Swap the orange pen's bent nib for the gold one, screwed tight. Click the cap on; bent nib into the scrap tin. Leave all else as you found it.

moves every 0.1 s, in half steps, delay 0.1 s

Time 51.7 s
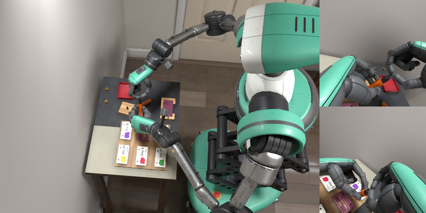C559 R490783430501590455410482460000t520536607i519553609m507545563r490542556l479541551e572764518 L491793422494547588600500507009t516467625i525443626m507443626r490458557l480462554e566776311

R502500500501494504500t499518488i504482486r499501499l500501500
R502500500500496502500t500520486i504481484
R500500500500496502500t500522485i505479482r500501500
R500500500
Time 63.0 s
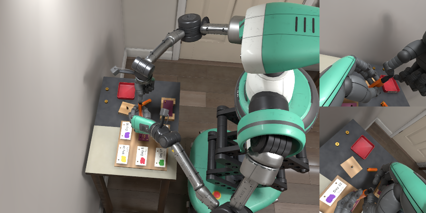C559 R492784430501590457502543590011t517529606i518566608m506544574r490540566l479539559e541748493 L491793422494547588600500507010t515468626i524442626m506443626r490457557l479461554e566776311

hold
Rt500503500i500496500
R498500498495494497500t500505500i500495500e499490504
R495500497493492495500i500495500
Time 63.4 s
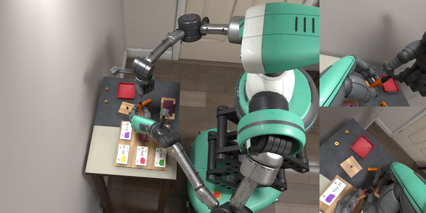C559 R492784429504589455500545589006t517532606i518562608m506544574r490540566l479539559e541747493 L491793422494547588600500507010t515468626i524442626m506443626r490457557l479461554e566776311

R498500498495494497500i500494500
Ri501494500
R500498500t500501500i501494500
R500498500500494502500t500502500i501494499e499490508
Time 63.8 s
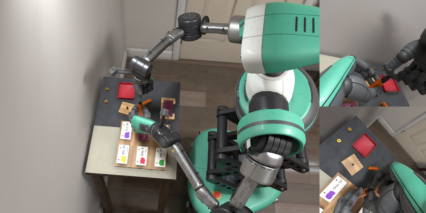C559 R492784429505589454499546589001t517534606i519557609m506544574r490540566l479539559e540747494 L491793422494547588600500507010t515468626i524442626m506443626r490457557l479461554e566776311

R500498502499478510500t500503500i500494499e502474526
R501500504497458523500t500503500i500499499e510464545
R501500504495432537500t501501499i501497498m500500499
R501500504494412545500t501505496i502493495m500500497r500500497l500501498
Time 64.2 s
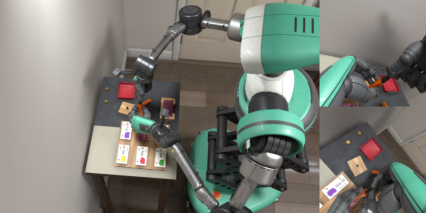C559 R491784430505589454467545583000t518536607i519555608m506544574r490540566l479539559e543741502 L491793422494547588600500507010t515468626i524442626m506443626r490457557l479461554e566776311

R500502502493404549500t501509494i502489493l501500497
R498500502493402551500m500500497r500500497l501500497
R498498502493402551500t501510495i501490494m500500497r500500497l501501498
R498498502491404552500m500500497r500500497l501501498
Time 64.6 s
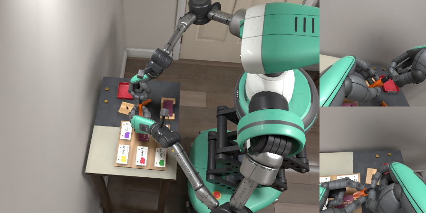C559 R491785430506589454406521527000t518536606i519553608m506544570r490540562l479540556e555743517 L491793422494547588600500506010t515468626i524443626m506443626r490457557l479461554e566776311

R496498501491406552500m500500497l500500498e564496554
R496498503491410550500m500500497r500500497l500500498
R496498503492422544500
R496498503493434537500m500500497r500501497l500501498
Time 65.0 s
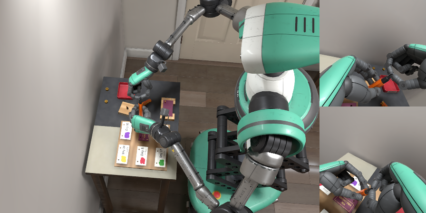C559 R490785430506589454404492472000t518536606i519554608m506544567r490540559l479540554e565742525 L491793422494547588600500506010t515468626i524443626m506443626r490457557l479461554e566776311

R494498503494442533500
R494498503496444531500t500510495i502489494m500500497r500501498l500501498
R494498503496442531500
R496498501496442531500e495556476
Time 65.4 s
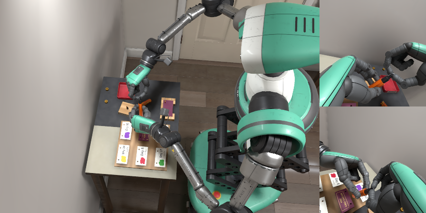C559 R490785430505589454429471436000t518536606i520553608m506544564r490541557l478541551e566744525 L491793422494547588600500507010t516468626i524443626m505444626r490457557l479461554e566776311

R496498499495434535500m500501499r500501499l500501499e488576459
R498498498495420541500
R498496498493416541500
R500496498495428535500t501510494r499502499
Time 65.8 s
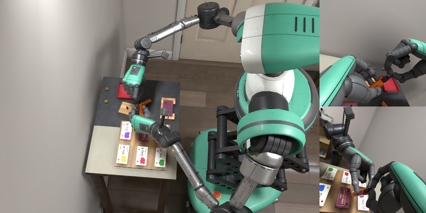C559 R489784429505588454488454412000t518536606i520553608m506545563r490542556l478542551e560756515 L491793422494547588600500507010t516468626i524442626m505444626r490457557l479461554e566776311

R500498500495452523500
R500498500497476510500
R500498502
hold
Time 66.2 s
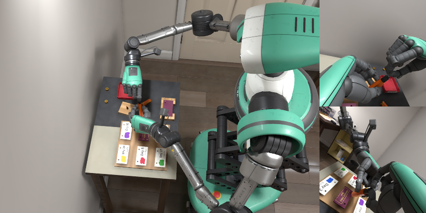C559 R490784429505588453506453412000t518536606i520553608m506545563r490543555l478542550e556757510 L491793422494547588600500507010t516468626i524442626m505444626r490457557l479461554e566776311

hold
Rt500506497i500494496
Rt500501500i500499500
Rt500499500i500501500
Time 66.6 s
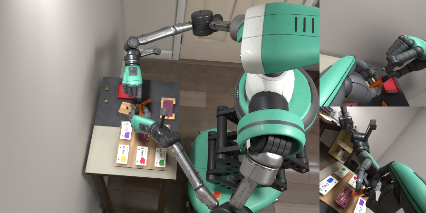C559 R490784429506588453505453412000t518536607i520554609m506545563r490543555l478542550e556757510 L491793422494547588600500507010t516468626i524442626m505444626r490457557l479461554e566776311

Rt500498500i500501500
Rt500498499i500502499
Rt500497499i500502499
Rt500493500i500510499m500499504r500499502l500499501
